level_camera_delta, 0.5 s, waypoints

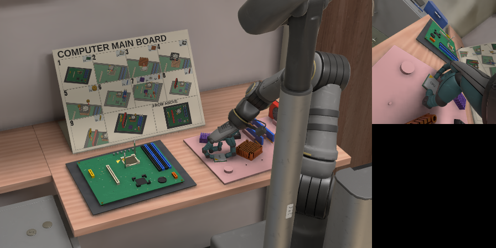R 105 955 1371, 0 100 0, -99 0 -13, 19, tips 14 16 91, 14 60 92, 5 37 56. Base. Camera 1831, 1 52 85, 100 -1 0

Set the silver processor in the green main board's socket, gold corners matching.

R463466495500516500485t501504499i501495499m500501498 B500500500
